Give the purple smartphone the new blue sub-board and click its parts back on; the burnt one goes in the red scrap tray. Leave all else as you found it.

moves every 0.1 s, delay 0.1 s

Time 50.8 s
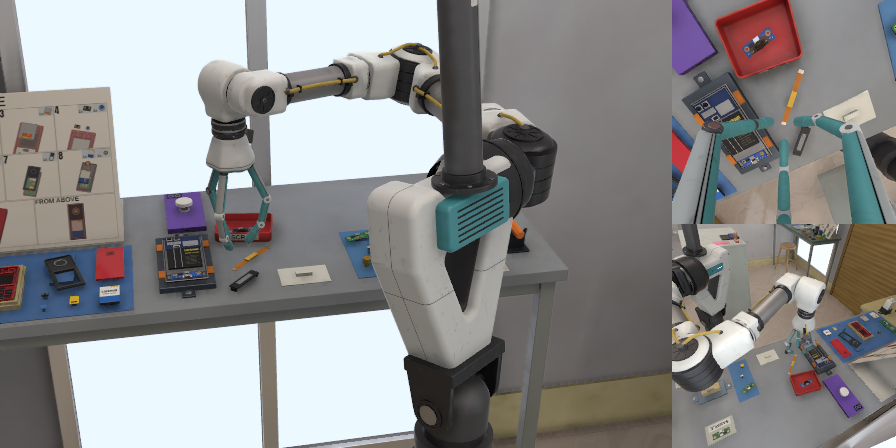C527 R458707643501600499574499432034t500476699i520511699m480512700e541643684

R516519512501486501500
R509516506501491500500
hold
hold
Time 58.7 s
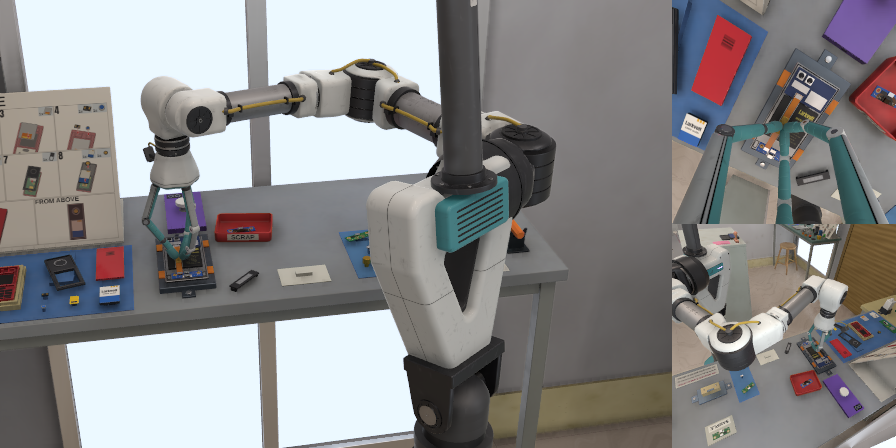C527 R431712638500600500598500520001t500490698i505503698m495503699e517646672

R500499498t500484502i517510502m483510502
Ri511506501m489506501
Rt500498500
hold
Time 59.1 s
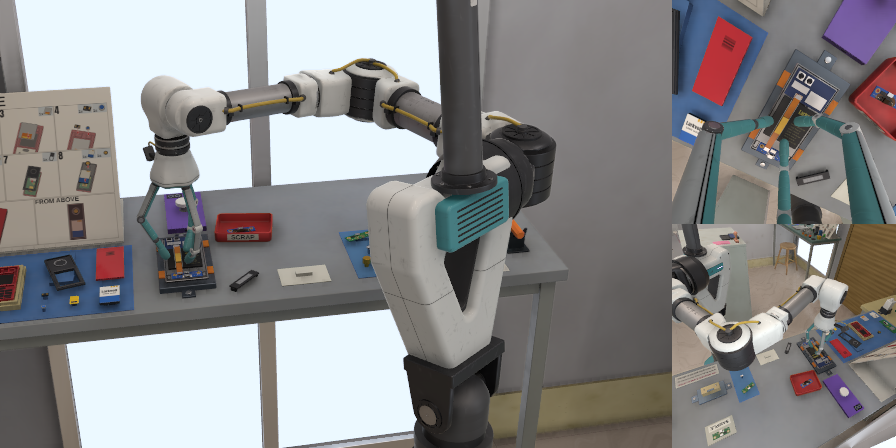C527 R431712638500600500598500520038t500474700i522513699m478513700e517646672

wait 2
R500498499
R500496499
R501494498500501500500
R505488497500505500500
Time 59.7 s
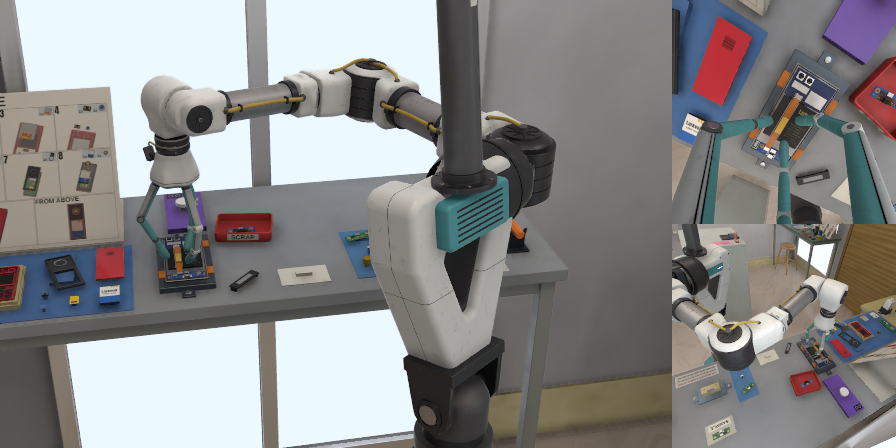C527 R431711638500600500598500520038t500474700i522513699m478513699e517646672

R510483495500509499500
R518483492500514499500
R525487488500518500500
R529493486500520500500
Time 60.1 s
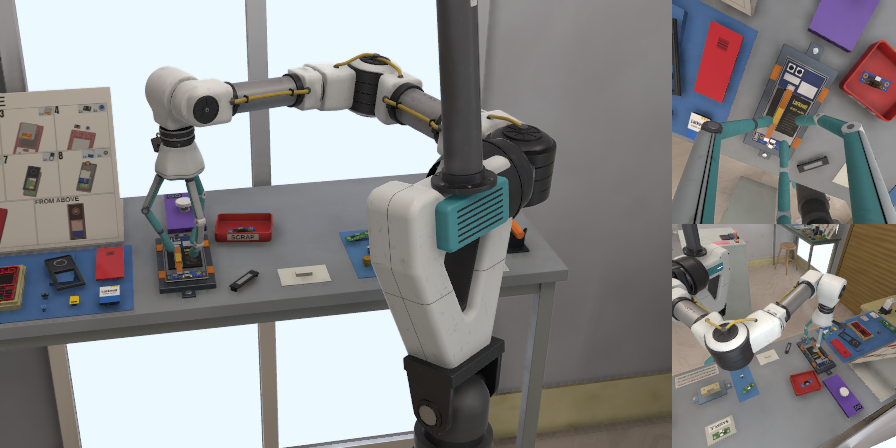C527 R436707636500600500600500506038t500474700i522513699m478513699e520643674

R531496485500521500500e518496511
R532498485500522499500
R532499484500522499500
R532499485500522500500
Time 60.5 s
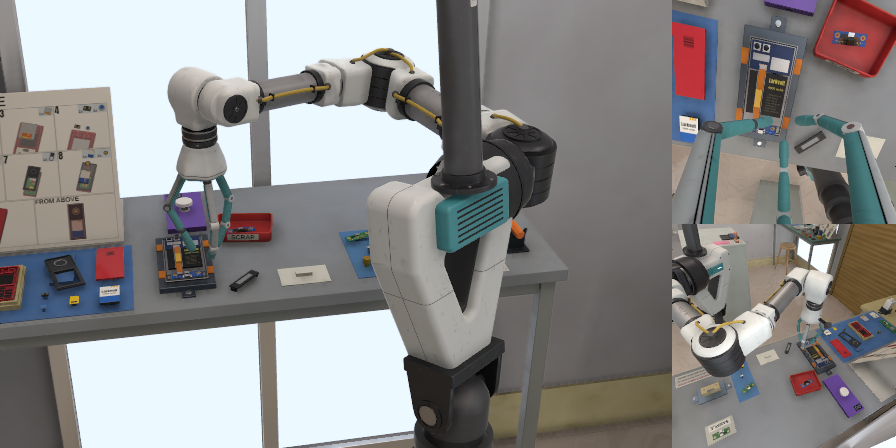C527 R448706631500600500598500478038t500474700i522513699m478513699e526642678

R532500485500522500500
R532502485500522500500
R531505485500521499500
R526511487500519499500
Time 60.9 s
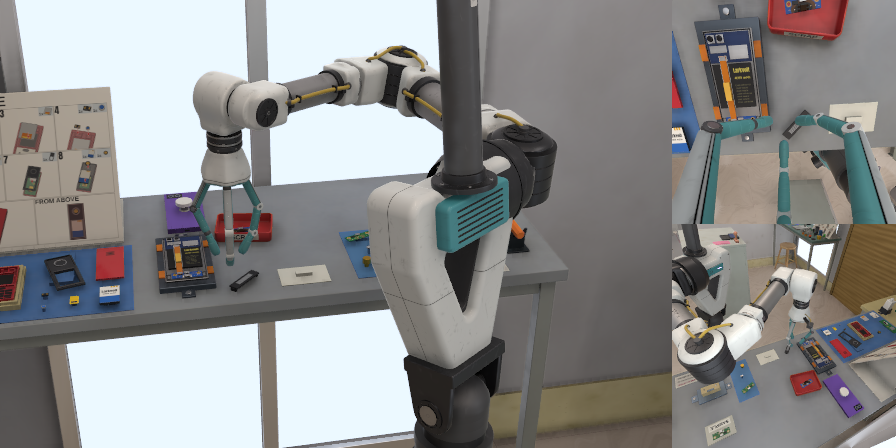C527 R457707627499600501590501457038t500474700i522513699m478513699e531642680

R520515490500515499500
R511513494
R505507496500504500500
hold
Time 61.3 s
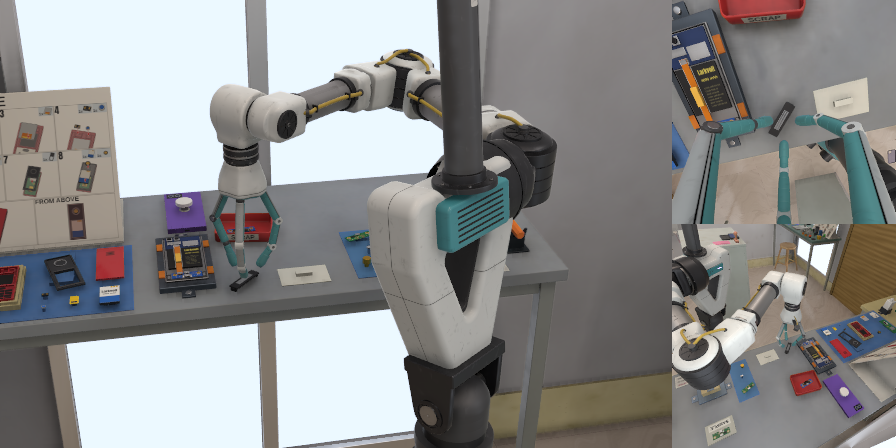C527 R462711625500600501584500446038t500474700i522513699m478513699e534644682

hold
hold
R501506500500499500500
R502512500499498500500
R502514500
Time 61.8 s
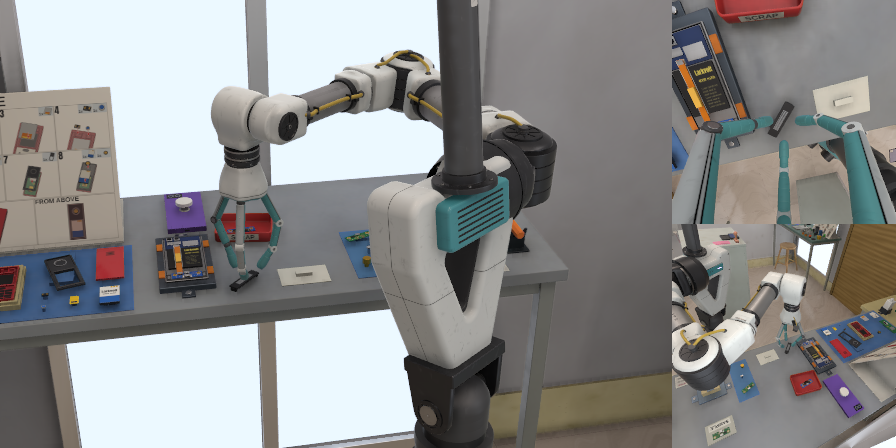C527 R463712625500600500584501446038t500474700i522513699m478513699e534646682

R501512499e503505501
hold
hold
hold
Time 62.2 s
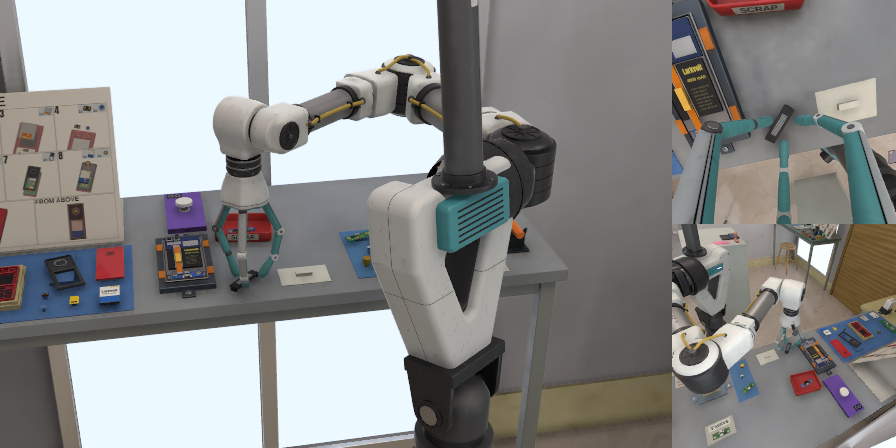C527 R463716625500600500585500447038t500474700i522513699m478513699e535647682

hold
Rt500503500i498499500m502499500
Rt500505500i496498500m504498500
Rt500505500
Rt500505500i496498500m504498500
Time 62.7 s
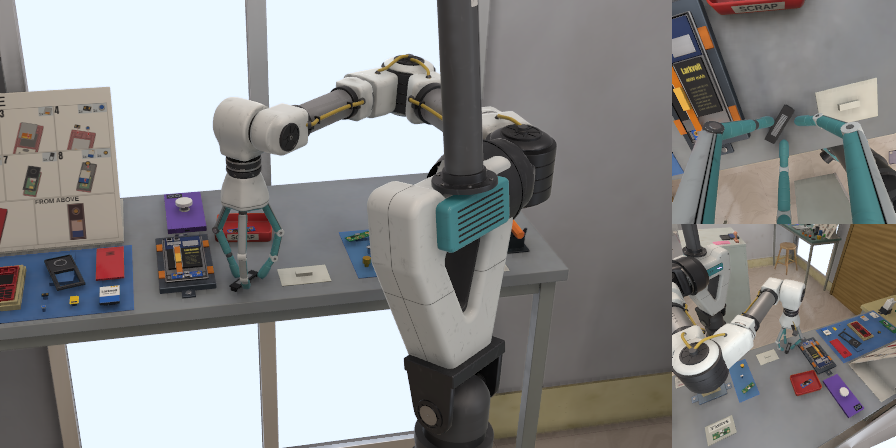C527 R463716625500600500585500447032t500478700i520511699m480511699e535647682

Rt500505500i496498500m504497500
Rt500505500i496498500m504497500
Rt500505500i496498500m504498500
Rt500501500i496498500m504498500
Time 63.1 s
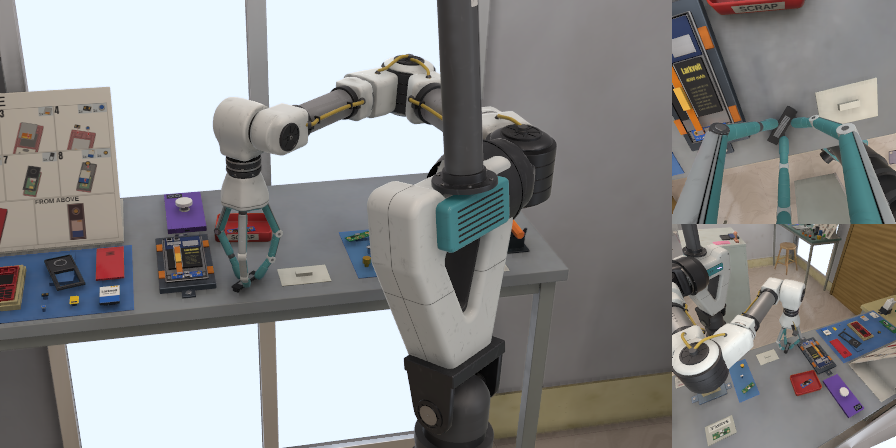C527 R463716625500600500585500447021t500484700i515509699m485509700e535647682

Ri496497500m505497500
R500500499i496497500m505497500
Ri500499500m505496500
Rm506496500
